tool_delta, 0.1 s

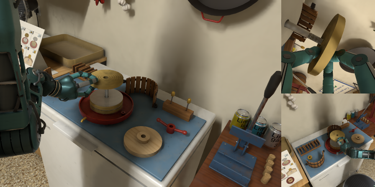R -152 430 743, 75 0 66, 0 -100 0, 10, tips 0 -24 153, 6 4 148, -7 4 148. Base. Camera 611, 5 54 84, 100 -8 0

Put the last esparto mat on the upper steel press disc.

R500481501507500500502t500540473i489478486m511477485 B500500500
